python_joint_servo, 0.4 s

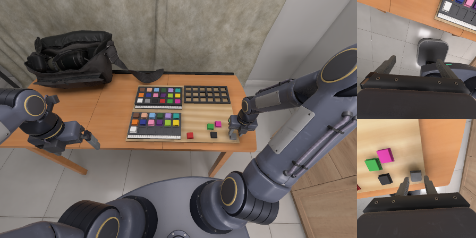R joints 21 23 -6 121 -32 31 17, 345 -350 51, 0 0 -100, -28 -96 0, 40. L joints -19 -12 -16 122 -25 73 12, 288 277 252, 0 0 -100, 0 -100 0, 110. Torso joints 466. Base. Camera 41 -12 717, 55 -9 -83, -17 -99 0
right.servo_j([0.360, 0.402, -0.106, 2.113, -0.551, 0.536, 0.298])
right.gripper.move(0.040)
left.servo_j([-0.339, -0.204, -0.286, 2.123, -0.428, 1.266, 0.201])
left.gripper.move(0.110)
torso.move(0.466)
base.move(0.000, 0.000, 0.000)

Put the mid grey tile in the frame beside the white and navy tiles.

right.servo_j([0.355, 0.413, -0.114, 2.115, -0.556, 0.523, 0.314])
